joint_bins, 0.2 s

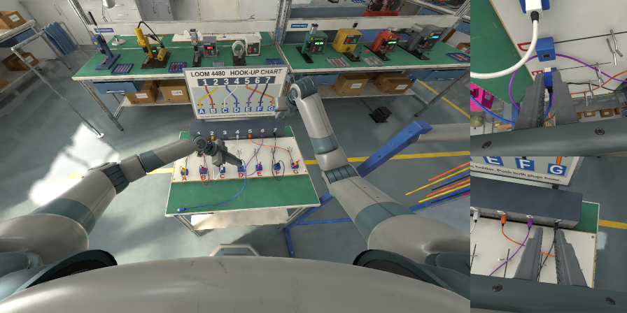R joints 42 18 -23 95 23 -98 21, 762 -230 1061, 50 3 -87, 7 -100 0, 19. L joints 46 29 -72 88 83 -47 135, 587 -20 889, 4 -71 -71, 100 6 0, 13. Torso joints 880. Base. Head 0 54. Camera 129 0 1594, 58 0 -82, 0 -100 0

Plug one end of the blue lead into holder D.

128 128 128 128 128 128 128 37 126 126 128 123 129 130 123 0 128 128 128 128 128 128
